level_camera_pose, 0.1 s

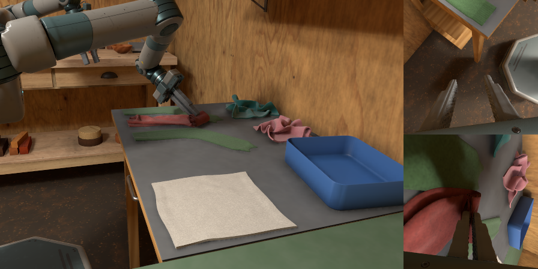R -14 368 1177, 70 59 -40, 51 -80 -30, 7. L -449 233 1442, 31 94 -15, -42 0 -91, 48. Base. Camera 1203, 1 35 94, 100 -3 0
R496592544570559460551420470007 L388558610531594485458500409048 B500500500

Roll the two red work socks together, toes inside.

R496593545574553458546415473004
